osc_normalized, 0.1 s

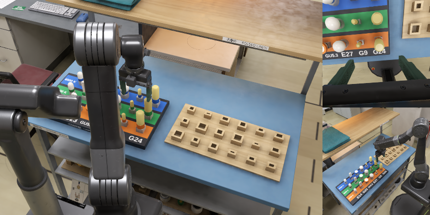R 464 100 1086, 1 0 -100, -1 -100 0, 93. Base. Camera -411 -335 1997, 66 25 -71, 36 -93 1

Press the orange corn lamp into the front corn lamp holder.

[-0.038, 0.103, 0.113, 0.000, 0.000, 0.000, -0.81, 0.000, 0.000, 0.000]
